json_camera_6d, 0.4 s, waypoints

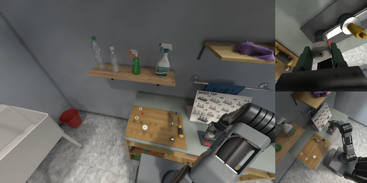R 561 321 696, -1 74 68, 82 39 -41, 46. Base. Camera 808, 0 -74 -68
{"arm": {"position": [0.561, 0.321, 0.696], "rotation": [0.568, -0.554, 0.609, 0.823, 0.388, -0.415], "gripper": 0.046}, "base": [0.000, 0.000, 0.000]}

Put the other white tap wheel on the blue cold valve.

{"arm": {"position": [0.560, 0.316, 0.691], "rotation": [0.568, -0.553, 0.609, 0.823, 0.388, -0.415], "gripper": 0.057}, "base": [0.000, 0.000, 0.000]}
